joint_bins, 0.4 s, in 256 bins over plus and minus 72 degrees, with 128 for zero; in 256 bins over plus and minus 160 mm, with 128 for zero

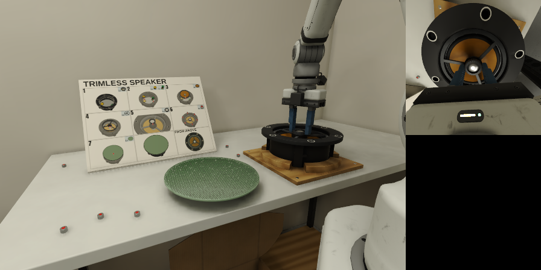R joints 67 31 106 0 44 43, 265 -473 104, 0 1 -100, -94 34 0, 40. Torso joints 495. Camera 174 239 276, 51 -82 -27, -85 -52 -2

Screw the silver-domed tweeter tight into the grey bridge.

128 128 128 128 128 200 70 128
